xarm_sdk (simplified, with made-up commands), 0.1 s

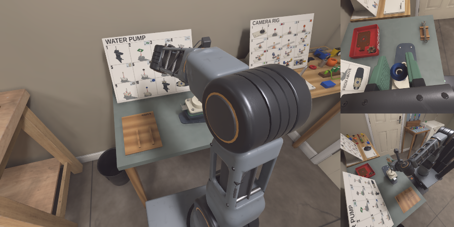R 476 -103 235, 13 -86 -50, -99 -15 1, 30. Base. Head -14 49. Camera 16 147 590, 64 -16 -75, -25 -97 0
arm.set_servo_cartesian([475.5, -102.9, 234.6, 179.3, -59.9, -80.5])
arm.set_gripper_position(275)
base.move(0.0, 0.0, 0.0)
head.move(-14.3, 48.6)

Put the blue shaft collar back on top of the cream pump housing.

arm.set_servo_cartesian([475.5, -102.9, 228.5, 179.4, -59.9, -80.5])
arm.set_gripper_position(13)
